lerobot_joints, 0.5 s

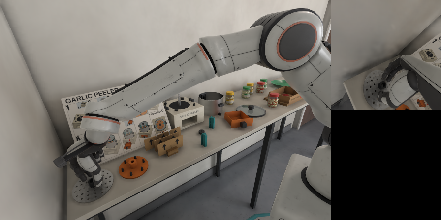R joints -43 40 76 -44 42 44, 663 484 34, 1 0 -100, 98 18 1, 45, tips 22 33 176, 33 100 178, 9 100 178, -14 57 94, -31 56 85. Torso joints 401. Base. Camera 172 574 463, 65 -63 -42, -72 -69 -8
{"j1.pos": -42.8, "j2.pos": 39.9, "j3.pos": 75.6, "j4.pos": -44.5, "j5.pos": 42.5, "j6.pos": 44.0, "grip.pos": 33, "thumb_x.pos": 21.7, "thumb_y.pos": 33.2, "thumb_z.pos": 176.4, "index_x.pos": 33.4, "index_y.pos": 99.6, "index_z.pos": 177.7, "middle_x.pos": 8.8, "middle_y.pos": 99.8, "middle_z.pos": 177.9, "ring_x.pos": -14.2, "ring_y.pos": 57.0, "ring_z.pos": 93.7, "little_x.pos": -30.6, "little_y.pos": 55.6, "little_z.pos": 84.8, "t1.pos": 400.9, "forward.pos": 0.0, "left.pos": 0.0, "turn_left.pos": 0.0}

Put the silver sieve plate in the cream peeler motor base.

{"j1.pos": -42.9, "j2.pos": 40.3, "j3.pos": 76.4, "j4.pos": -45.2, "j5.pos": 41.1, "j6.pos": 45.7, "grip.pos": 29, "thumb_x.pos": 21.6, "thumb_y.pos": 38.3, "thumb_z.pos": 176.3, "index_x.pos": 33.4, "index_y.pos": 95.6, "index_z.pos": 177.7, "middle_x.pos": 8.8, "middle_y.pos": 94.8, "middle_z.pos": 177.9, "ring_x.pos": -14.4, "ring_y.pos": 57.7, "ring_z.pos": 93.5, "little_x.pos": -29.9, "little_y.pos": 54.9, "little_z.pos": 84.2, "t1.pos": 400.9, "forward.pos": 0.0, "left.pos": -0.1, "turn_left.pos": 0.0}
